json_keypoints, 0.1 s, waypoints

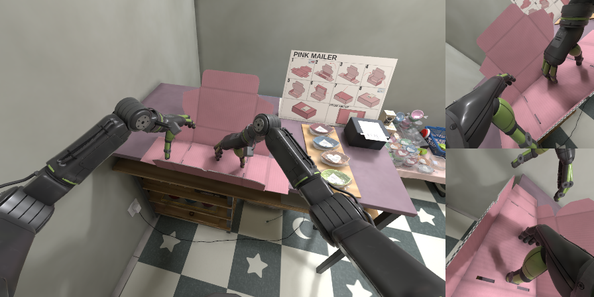R 566 2 816, 1 0 -100, 37 93 1, 81, tips 14 -2 124, 21 94 125, 4 93 124, -13 95 121, -28 95 107. L 562 173 909, 8 -5 -100, -91 39 -9, 96, tips 16 28 115, 21 -123 113, 4 -123 114, -13 -124 110, -29 -117 92. Base. Head 3 46. Camera 75 5 1368, 71 3 -70, 5 -100 0
{"right": {"points": [564.0, 1.7, 936.1, 547.1, -44.6, 815.7, 584.0, 49.0, 816.6], "thumb": [14.1, -2.2, 124.1], "index": [21.3, 94.0, 125.4], "middle": [3.5, 92.8, 124.3], "ring": [-12.6, 94.8, 121.3], "little": [-27.8, 95.3, 106.5]}, "left": {"points": [552.5, 179.5, 1028.1, 508.9, 195.8, 903.2, 614.9, 150.0, 914.0], "thumb": [15.6, 27.7, 114.7], "index": [21.2, -123.3, 112.6], "middle": [4.1, -122.7, 114.0], "ring": [-12.6, -124.1, 110.5], "little": [-29.0, -117.0, 92.4]}, "base": [0.0, 0.0, 0.000], "head": [0.050, 0.800]}

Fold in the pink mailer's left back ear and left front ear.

{"right": {"points": [561.3, -0.1, 921.4, 543.2, -46.8, 801.5, 579.6, 46.0, 801.3], "thumb": [15.1, 0.1, 124.4], "index": [21.2, 93.8, 125.5], "middle": [4.4, 95.7, 125.4], "ring": [-12.6, 94.6, 121.3]}, "left": {"points": [574.4, 193.4, 1029.0, 525.8, 206.0, 905.5, 633.2, 162.9, 913.3], "thumb": [14.6, 36.3, 107.0], "index": [21.1, -129.0, 107.6], "middle": [4.3, -128.7, 109.1], "ring": [-12.4, -130.4, 105.4], "little": [-30.3, -122.4, 85.9]}, "base": [0.2, -0.1, -0.001], "head": [0.055, 0.801]}
